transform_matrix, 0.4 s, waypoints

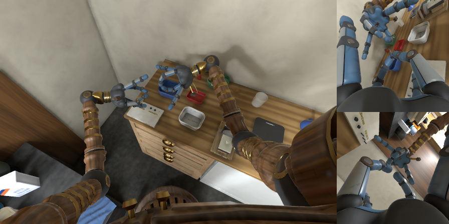R 670 -102 229, -2 93 -37, -1 37 93, 12, tips 0 -16 163, 146 0 157, 0 15 163, -146 0 158. L 669 -15 195, 2 -99 -17, -100 -2 0, 6, tips 0 13 178, 128 0 172, 0 -13 178, -115 0 177. Base. Head -13 58. Camera 104 -16 910, 51 -11 -85, -22 -98 0
right matrix: -1.000 -0.006 -0.018 0.670 -0.019 0.368 0.929 -0.102 0.002 0.930 -0.368 0.229; gripper: 0.012; thumb: 0.000 -0.016 0.163; index: 0.146 0.000 0.157; middle: 0.000 0.015 0.163; ring: -0.146 0.000 0.158
left matrix: 0.004 -1.000 0.021 0.669 -0.168 -0.022 -0.986 -0.015 0.986 0.000 -0.168 0.195; gripper: 0.006; thumb: 0.000 0.013 0.178; index: 0.128 0.000 0.172; middle: 0.000 -0.013 0.178; ring: -0.115 0.000 0.177
base: 0.000 0.000 0.000
head: -0.222 1.020

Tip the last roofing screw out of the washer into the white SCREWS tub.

right matrix: -1.000 -0.006 -0.018 0.670 -0.019 0.368 0.929 -0.071 0.001 0.930 -0.368 0.216; gripper: 0.020; thumb: 0.000 -0.020 0.163; middle: 0.000 0.020 0.163
left matrix: 0.004 -1.000 0.021 0.670 -0.168 -0.022 -0.986 -0.015 0.986 0.001 -0.168 0.195; gripper: 0.000; thumb: 0.000 0.000 0.171; index: 0.129 0.000 0.171; middle: 0.000 0.005 0.167
head: -0.221 1.020
